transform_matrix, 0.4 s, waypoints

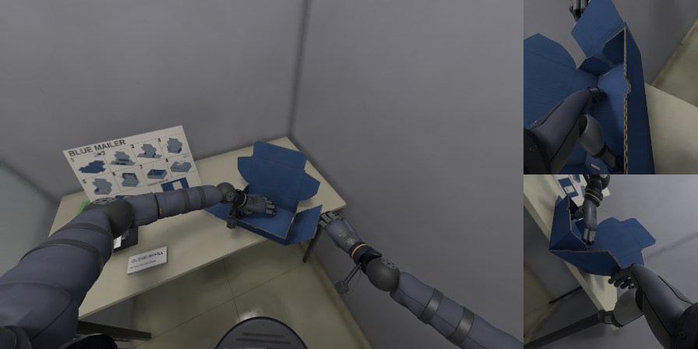R 456 -215 80, 57 -2 -82, 65 61 44, 57, tips 15 15 125, 21 85 126, 4 87 125, -13 90 121, -27 90 109. L 547 45 6, 18 1 -98, -14 99 -2, 96, tips 15 26 115, 21 -119 116, 4 -120 117, -12 -120 113, -28 -117 93. Base. Camera 129 4 703, 69 4 -73, 5 -100 0
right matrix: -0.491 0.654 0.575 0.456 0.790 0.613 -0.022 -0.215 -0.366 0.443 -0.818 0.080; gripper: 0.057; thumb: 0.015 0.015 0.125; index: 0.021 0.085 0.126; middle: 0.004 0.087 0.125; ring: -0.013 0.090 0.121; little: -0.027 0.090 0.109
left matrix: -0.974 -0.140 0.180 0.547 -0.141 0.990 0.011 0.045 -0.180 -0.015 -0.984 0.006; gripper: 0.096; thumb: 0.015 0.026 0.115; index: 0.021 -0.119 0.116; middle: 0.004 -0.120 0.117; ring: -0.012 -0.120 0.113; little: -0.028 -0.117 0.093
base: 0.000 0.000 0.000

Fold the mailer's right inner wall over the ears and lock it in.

right matrix: -0.503 0.582 0.639 0.476 0.760 0.649 0.008 -0.176 -0.410 0.490 -0.769 0.104; gripper: 0.070; thumb: 0.015 0.004 0.125; index: 0.021 0.090 0.125; middle: 0.004 0.088 0.125; little: -0.028 0.092 0.108
left matrix: -0.975 -0.140 0.174 0.546 -0.140 0.990 0.013 0.046 -0.174 -0.012 -0.985 0.001; thumb: 0.017 0.024 0.117; middle: 0.004 -0.118 0.118; ring: -0.013 -0.121 0.113
